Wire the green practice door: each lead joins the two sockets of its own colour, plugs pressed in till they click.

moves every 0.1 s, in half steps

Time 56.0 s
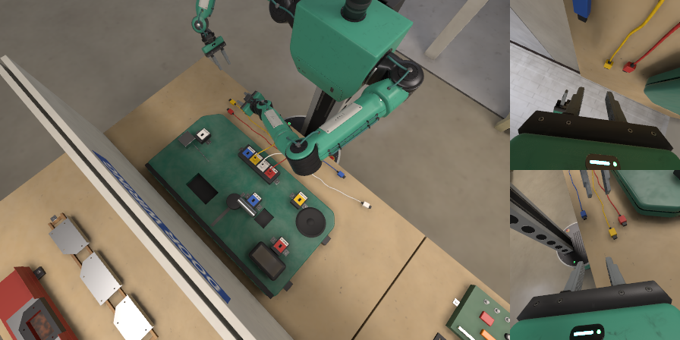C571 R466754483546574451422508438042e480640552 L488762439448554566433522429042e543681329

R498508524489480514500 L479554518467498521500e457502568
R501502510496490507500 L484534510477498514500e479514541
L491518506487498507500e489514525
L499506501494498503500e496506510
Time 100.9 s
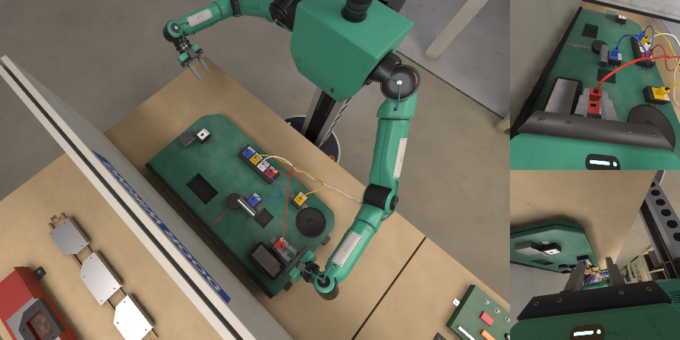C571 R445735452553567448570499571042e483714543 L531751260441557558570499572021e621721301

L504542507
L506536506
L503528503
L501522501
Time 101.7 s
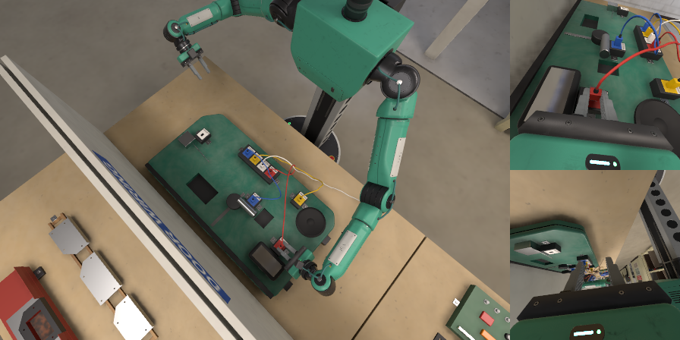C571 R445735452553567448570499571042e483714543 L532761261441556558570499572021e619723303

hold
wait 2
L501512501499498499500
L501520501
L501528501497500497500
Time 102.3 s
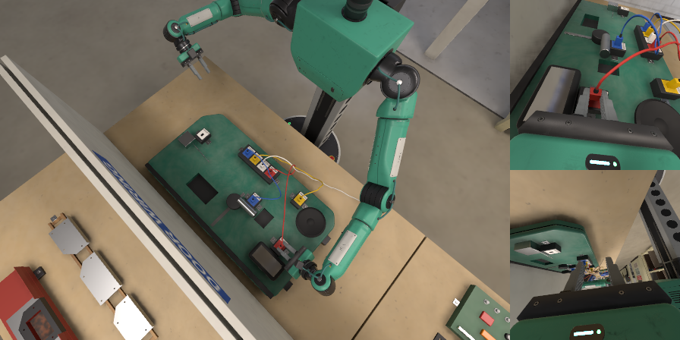C571 R445735452553567448570499571042e483714543 L532761261441556558569499572021e619723303

L499534501496500493500
L499530501
hold
L500522500e493510507
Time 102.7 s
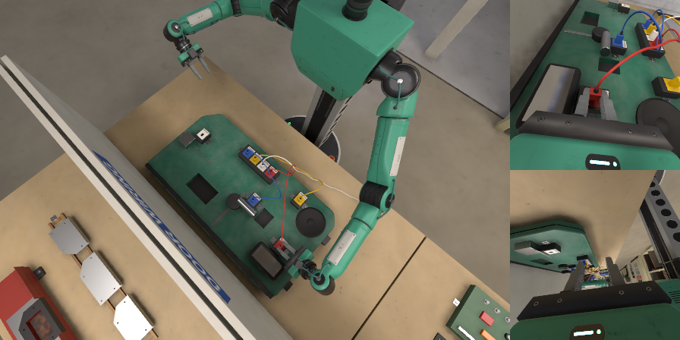C571 R445735453553567448570499571042e483714543 L531762261442557557570499572021e618723303

L500514500500500497500
L501504501501500499500
L503496500503500500500
L503494500
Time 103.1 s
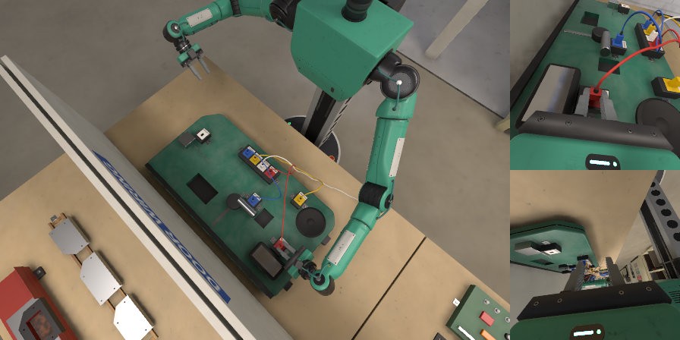C571 R445735452553567448570499571042e483714543 L531762261442557558570498572021e618724303

hold
hold
R510498496494496503500
R520500489489490508500 L500494500501498501521
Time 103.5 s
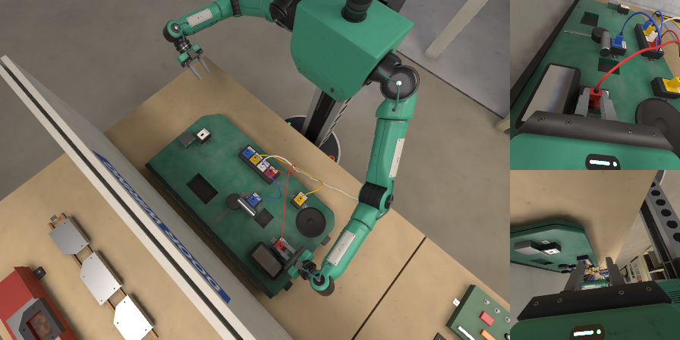C571 R446735451554566448570500572042e483714543 L531762261442557558570498572021e619724303

R538502476479478515500
R558504462470468524500 L503496500499500501500
R578506445462462530500 L506500500
R594506435456458532500 L507498496500500500500
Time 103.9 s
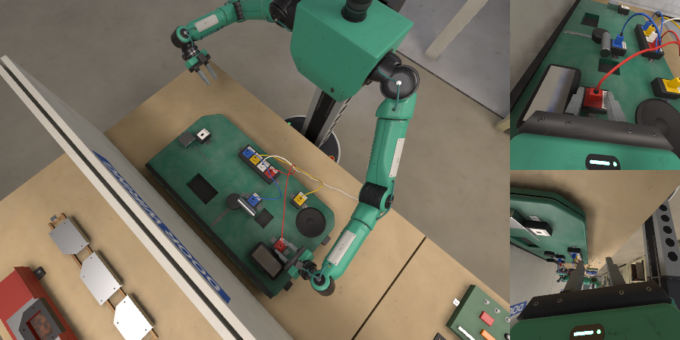C571 R457736443554565446551526582042e488721541 L531762261441557558570499572042e619724303

R604508428455456534500e531560469 L516486487
R606508425456458532500e528560463 L527474479
R609508425459460530500e524556459 L540460466
R608508427462462530500e521552456 L550446456
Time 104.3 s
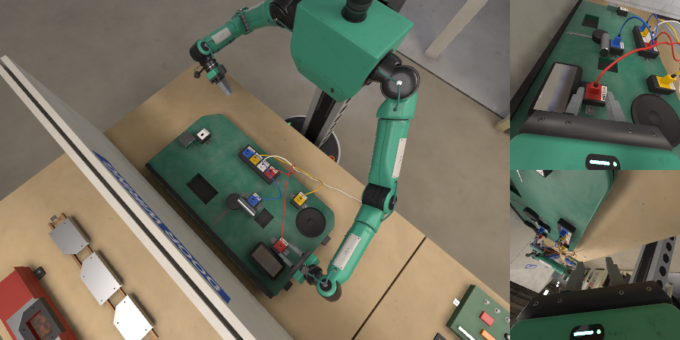C571 R479739427556561444514560579042e494733534 L536757256441557558569498572042e620721301

R608508427462462530500e519552451 L557436452
R606508425460462528500e517550443 L560430458
R606510425462464527500e517550438 L562434472
R606510428463464528500e519548434 L565442489
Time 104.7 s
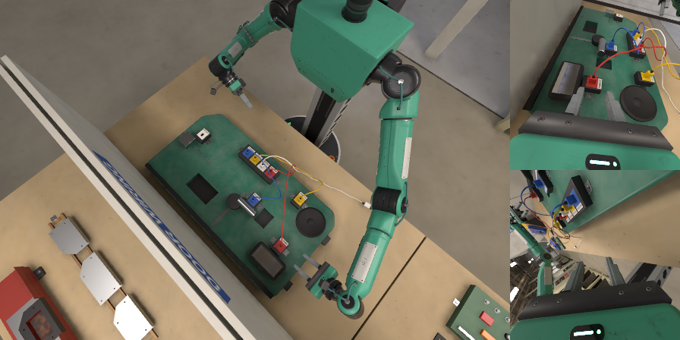C571 R501741410559558444478579558042e498744523 L549743246441557558569498572042e626713297

R608512427463464528500e519548428 L569456507
R608512427465464527500e520546421 L571466517e572498507
R608512427465464527500e522544417 L566478521e575492507
R608512427463464528500e522540414 L555486521e562492509
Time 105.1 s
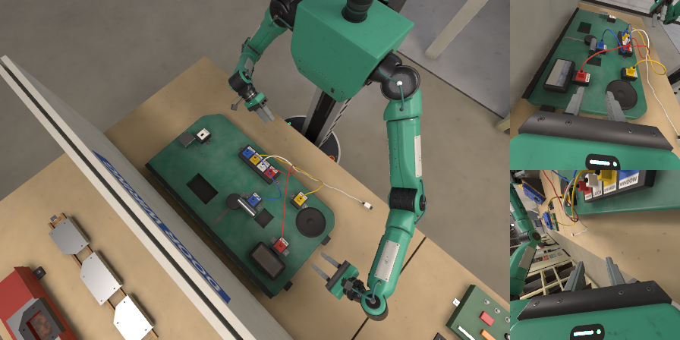C571 R524743394562556445449582526042e502754506 L563736248441557557569499572042e641712298

R605514427463464528500e523534412 L537494517
R605514427465464527500e523530410 L520496511
R604514428465464527500e523524407
R604516428463464528500e523520407 L501498504
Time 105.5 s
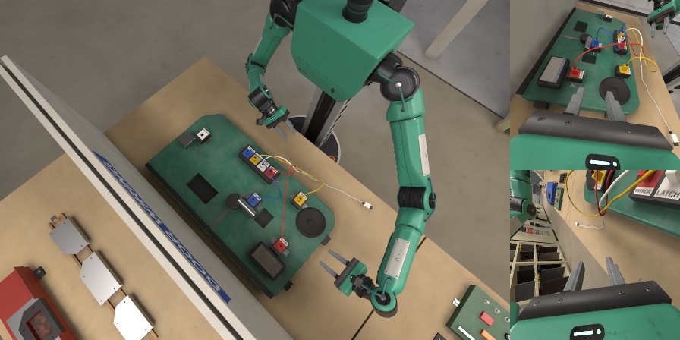C571 R547746377565555448431571489042e507761487 L569735250441557558569498572042e648712299

R605518427463464528500e522514405
R606518428463462528500e519508402
R604518431462462530500e517500401
R601520431462462530500e516496402
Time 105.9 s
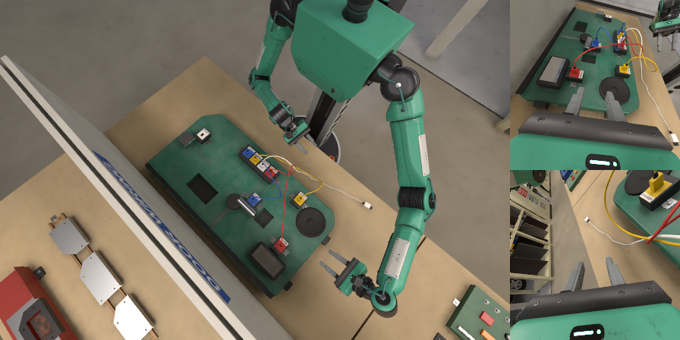C571 R569750360567556451426547451042e511763467 L569735250441557558569498572042e648712299

R596522433460460531500e513490402
R592522437460460531500
R578524448466464528500
R562524458470470524500
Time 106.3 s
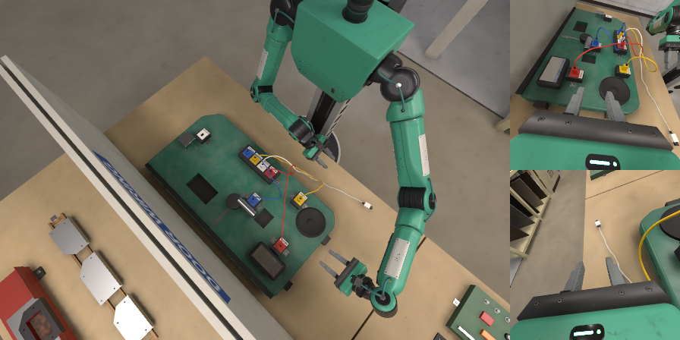C571 R589754346568558455438513423042e513760447 L569735250441557558569498572042e648712299

R540518472479480515500
R521512485489490508500
R507508496496496504500
R501504501
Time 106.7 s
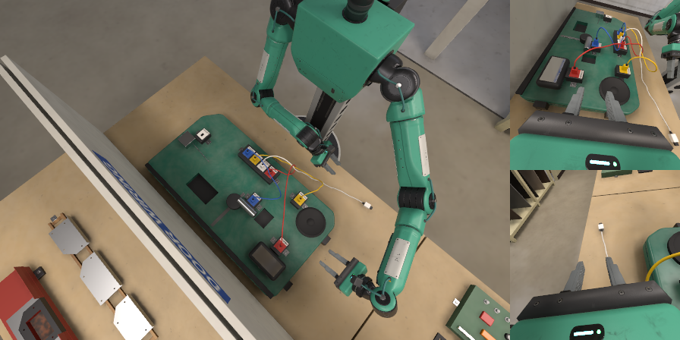C571 R595757341568559456446500416042e514758441 L569735250441557558569498572042e648712299

hold
hold
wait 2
R499500504 L499496507
R497500506
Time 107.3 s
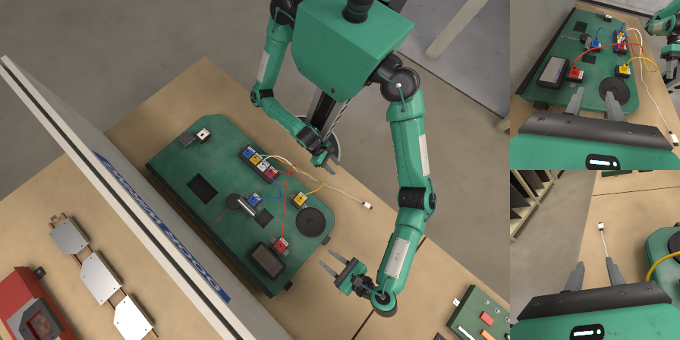C571 R595757342568559456446500416042e514758441 L569735251441557558569498572042e648712299

R499498504
hold
hold
hold
B500507500
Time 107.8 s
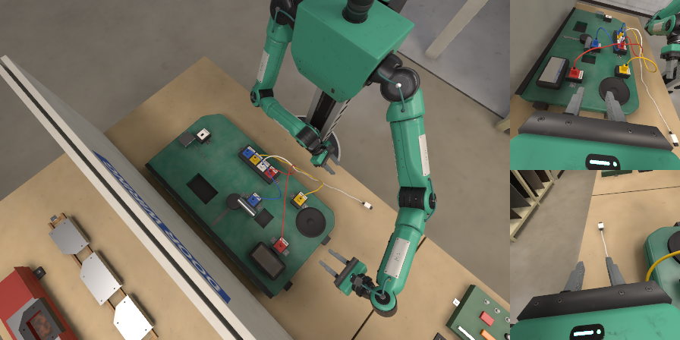C571 R595757342568559456446500416042e514758441 L569735251441557558569498572042e648712299

B500519500
B499533500
B499544500
B499552500
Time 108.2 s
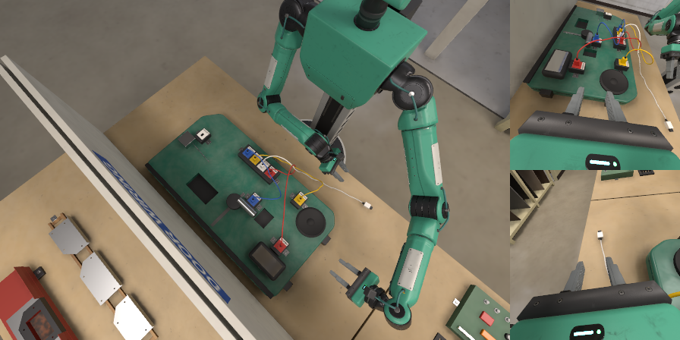C571 R606757331568559456446500416042e523758432 L580735240441557558569498572042e657712290

B499555500
B499554500
B499548500
B500538500
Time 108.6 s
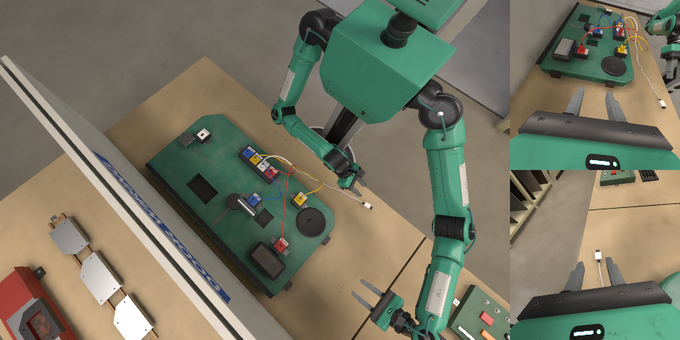C571 R622757315568559456446500416042e539758416 L596736224441556558569498572042e673712275

B500525500
B500512500
hold
hold
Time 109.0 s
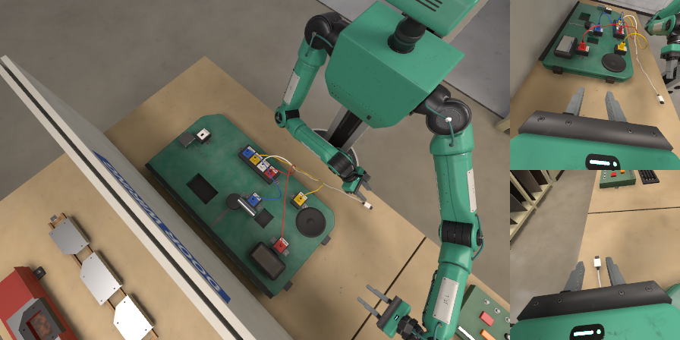C571 R624757313568559456446500416042e543758412 L598735222441557558569498572042e678712270

hold
hold
hold
hold
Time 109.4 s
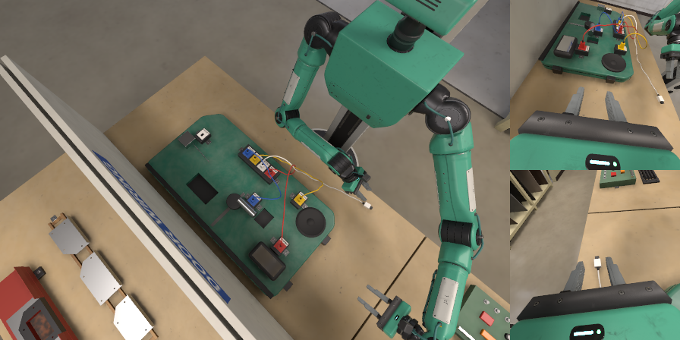C571 R625757312568559456446500416042e544758412 L599735221441557558569498572042e678712270

hold
hold
hold
R507510499500500500492
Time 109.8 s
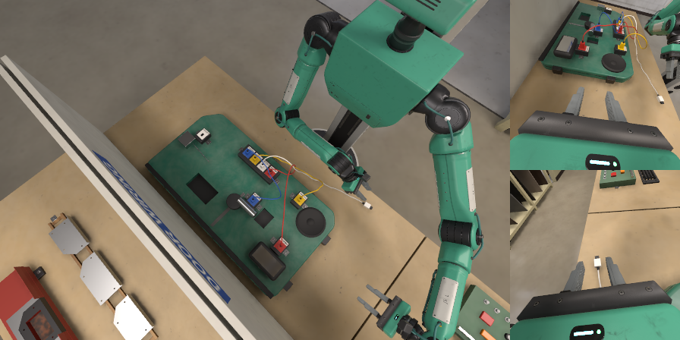C571 R625757312568559456446500416041e544758412 L599735222441557558569498572042e678712270

R516526493
R527548487500502500500
R535564482499504499500
R538572482
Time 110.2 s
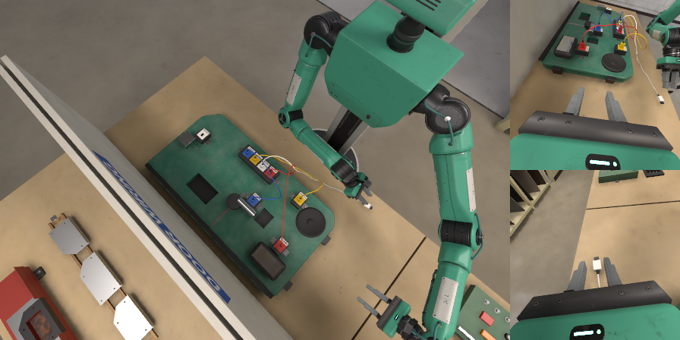C571 R631769308567559455444500417034e548759412 L599735221441557558569498572042e678712270

R533570485
R524560490500502500500
R514548492
R507534496
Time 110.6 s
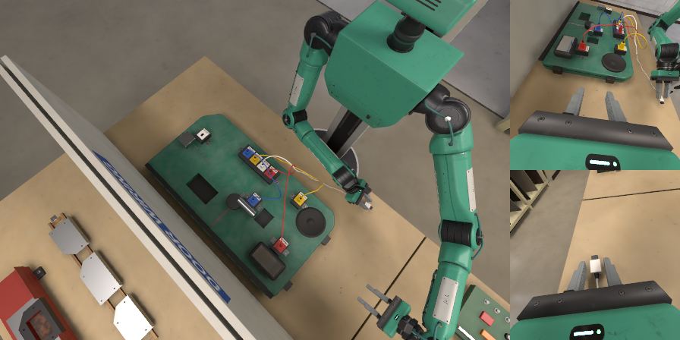C571 R636781306567559455444500417034e553760412 L599735221441557558569498572042e678712270

R504520501
R503508503
hold
hold
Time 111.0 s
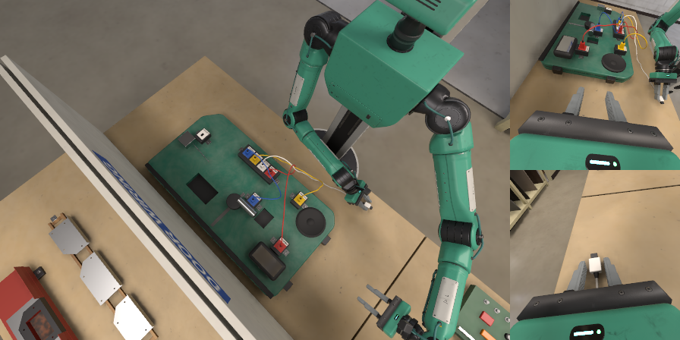C571 R636783306567559454444500417034e554760412 L599735222441557558569498572042e678712270

R500498503499500501466
hold
R500498503500500500500
hold
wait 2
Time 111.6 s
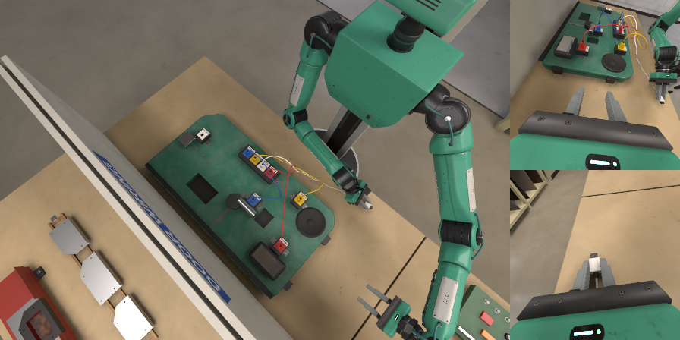C571 R636783306567559454444500417021e554760412 L599735221441557558569498572042e678712270

R499484504
R497468508
R490444516503504497500e499502507
R482422527506508494500e497504514
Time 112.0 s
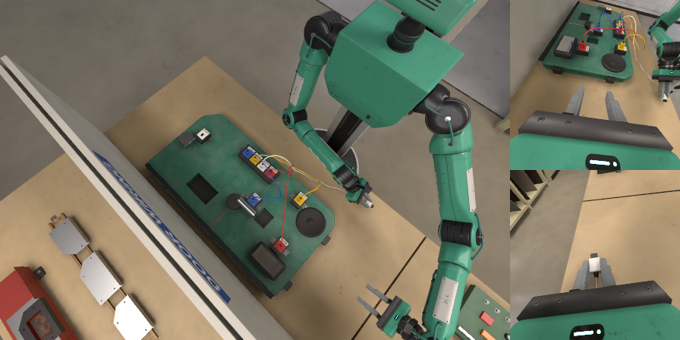C571 R635777307567559454443501418021e553760413 L599735221441557558569498572042e678712270

R469408537511514492500e494506523
R455404542517522486500
R440408548521530482500
R429418553527534479500
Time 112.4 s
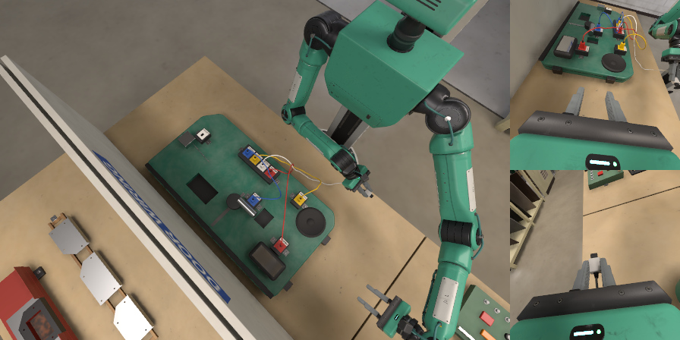C571 R626757316565558450431516429021e552762420 L599735221441557558569498572042e678712270

R418428556530536476500
R411436558531538475500e505512554
R405444560533540476500e508510554
R401450562533540476500
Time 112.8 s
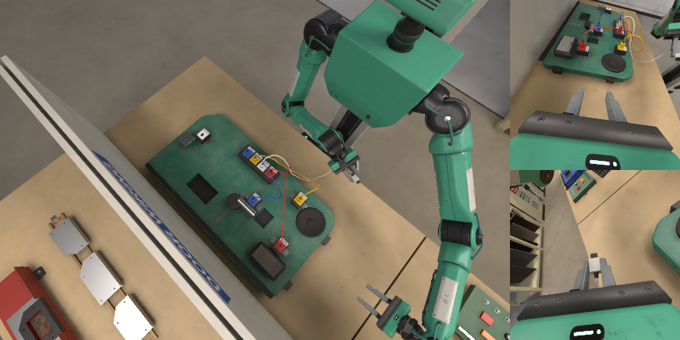C571 R607743328561558446421543457021e553764432 L599735222441557558569498572042e678712270

R398456562533540476500
R397460560531540475500
R394466560531540475500e497502537
R391472560533540476500e496500530
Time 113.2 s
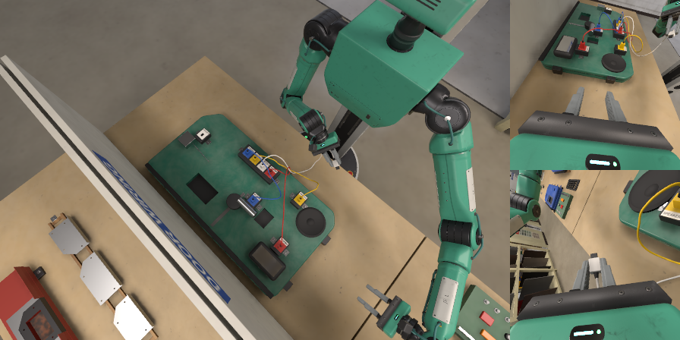C571 R585735341555560442423564493021e552765442 L599735222441557558569498572042e678712270

R391474560533540476500
R389478559533540476500e456492530
R388484558533540476500e416480544
R385486558531540475500e392468559
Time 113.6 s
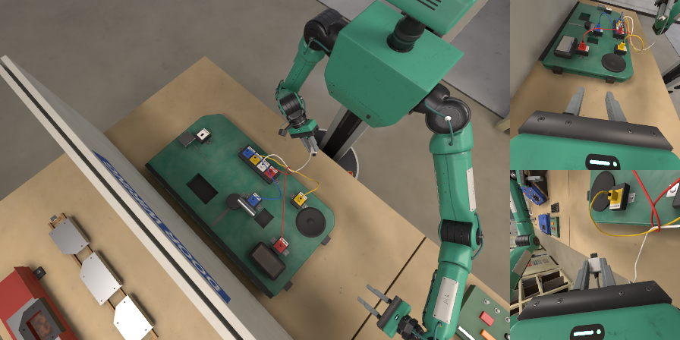C571 R562730354549564441439574530021e543763450 L599735221441557558569498572042e678712270

R384486559531540475500e389456570
R385488558531540475500e409456568
R385492555533540476500e419448572
R384496553533540476500e438452565
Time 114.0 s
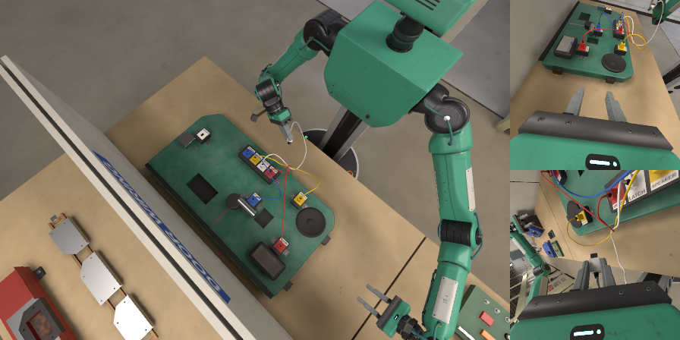C571 R537728367544569442468572561021e523753466 L599735222441557558569498572042e678712270

R384498553530540476500e446450562
R385502552530538476500e445444566
R381504550531538477500
R380506549531540477500e453440552
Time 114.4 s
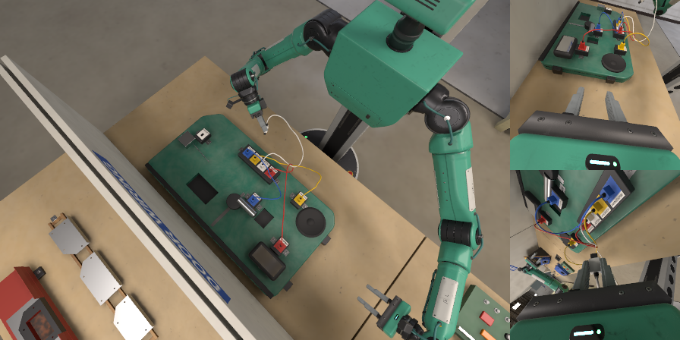C571 R512728378541574446501559581021e512742480 L599735222441557558569498572042e678712270

R382512546530540476500e455434551
R381514545530540476500
R381518542531538477500
R382522538531538477500e455442517
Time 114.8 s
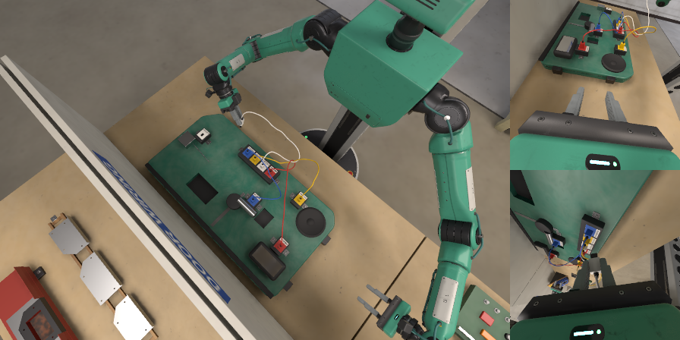C571 R486731387540578451535537586021e503730488 L599735222441557558569498572042e678712270

R384528534531538477500e453442510
R385534529530536479500
R392540519524532482500
R400544510521528485500e463478463
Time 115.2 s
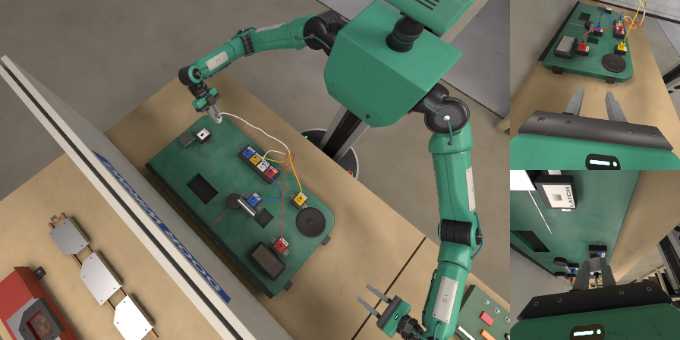C571 R461738394541580457561511578021e495721487 L599735222441557558569498572042e678712270

R411548501517520489500e463476460
R424548494511512494500
R445544487506506500500
R462538484501502501500
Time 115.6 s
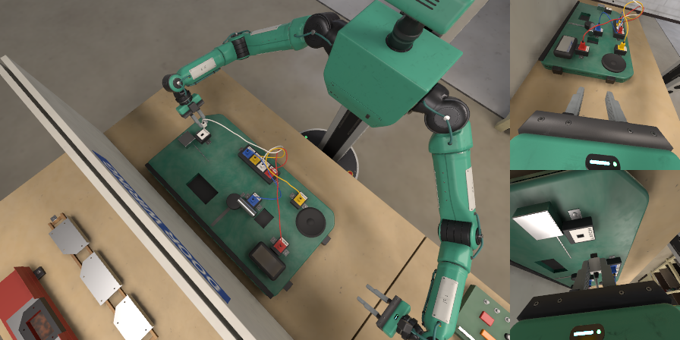C571 R444748393542581459570500572021e488718479 L598735222441557558569498572042e678712270

R479526487
R487514493
R496506496
hold
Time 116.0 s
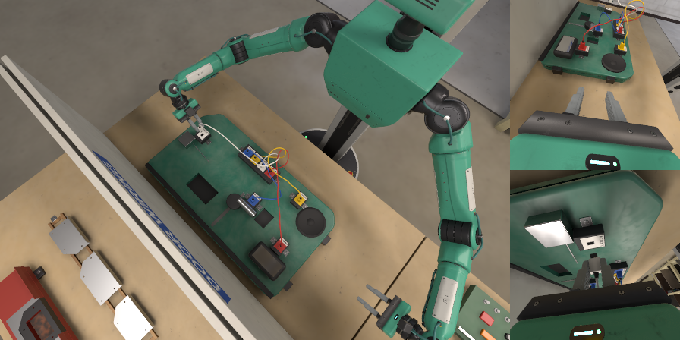C571 R441752391542581459570500572021e487719474 L599735222441557558569498572042e678712270

hold
hold
hold
hold
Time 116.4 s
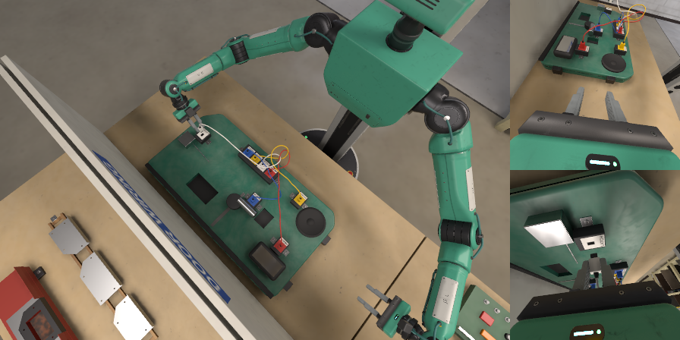C571 R441752391542581459570500572021e487719474 L599735222441557558569498572042e678712270

hold
R504498501
hold
hold
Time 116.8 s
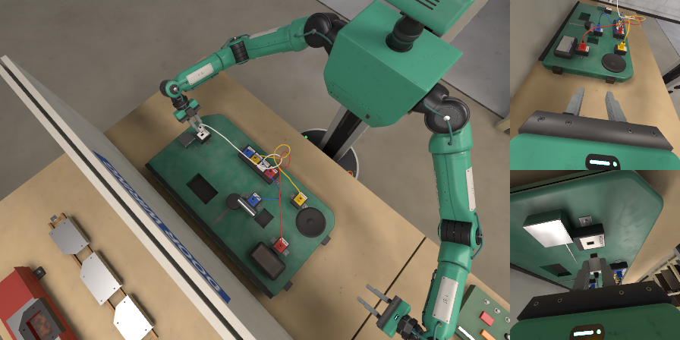C571 R441752391542581459570500572021e488719475 L599735222441557558569498572042e678712270

hold
hold
hold
hold
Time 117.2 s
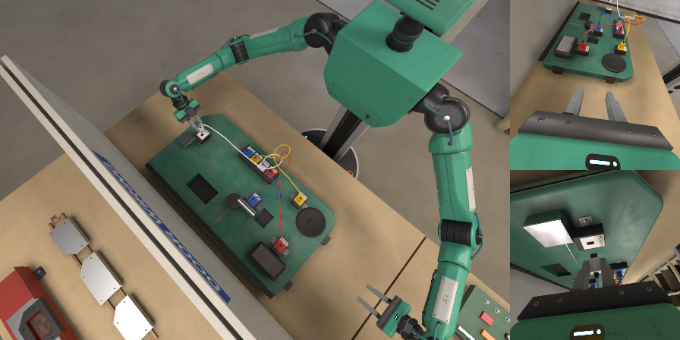C571 R441752391542581459570500572021e488719475 L599735222441557558569498572042e678712270

hold
R499506501
R497516500503500500500
R496526499
R496530499503502500500
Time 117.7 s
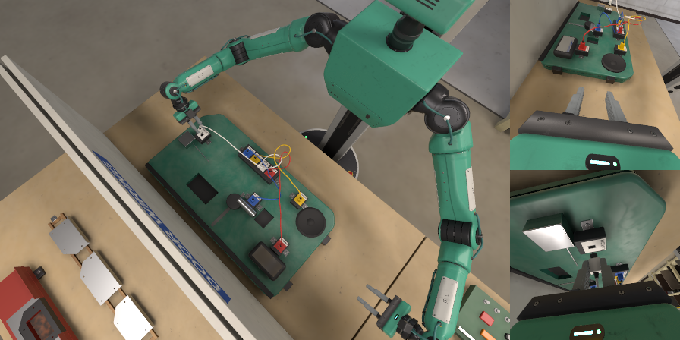C571 R440755390542582460570499572021e487720473 L599735222441557558569498572042e678712270

R499528499
R500522500
R501516501
R501512504
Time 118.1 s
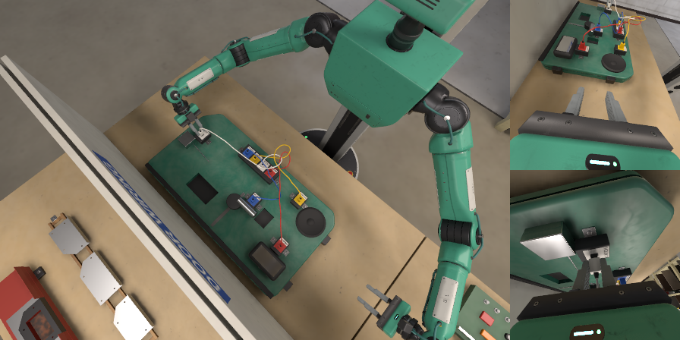C571 R440760390542582460570499571021e488721472 L599735222441557558569498572042e678712270

R500512503
hold
hold
hold
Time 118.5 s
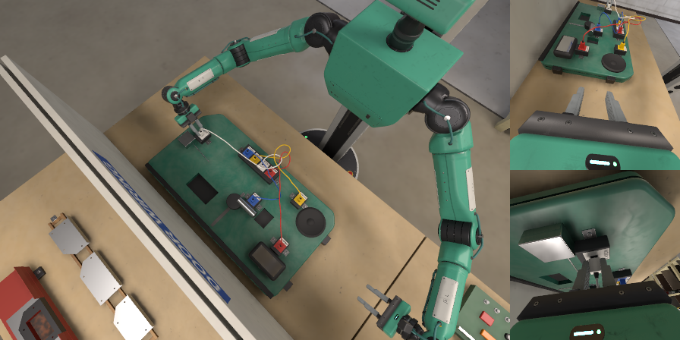C571 R440761390542582460570498571021e488721472 L599735222441557558569498572042e678712270

R501510501500500503500
R501518501501500504500
R501526501504500504500
R501534501
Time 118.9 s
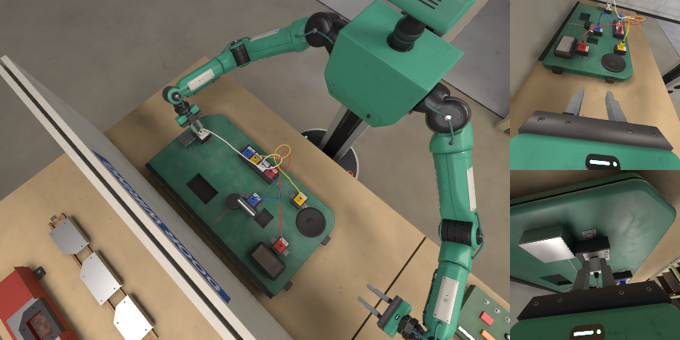C571 R440762390541583461570499571021e488721472 L599735222441557558569498572042e678712270

R501534501
hold
R501520501
R501514501
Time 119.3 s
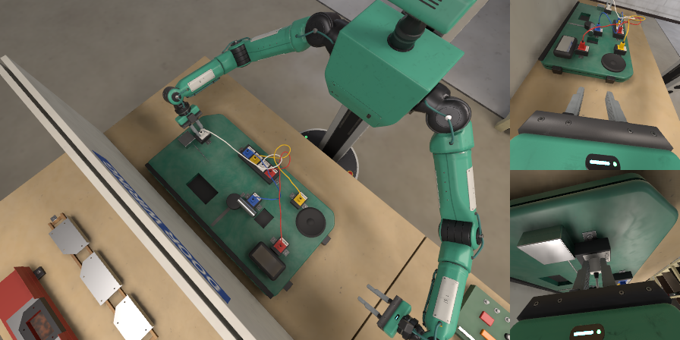C571 R440762390541582460570500571021e488721472 L599735222441557558569498572042e678712270

R501504501503500500500
R500494503501500499500
R500492503
hold
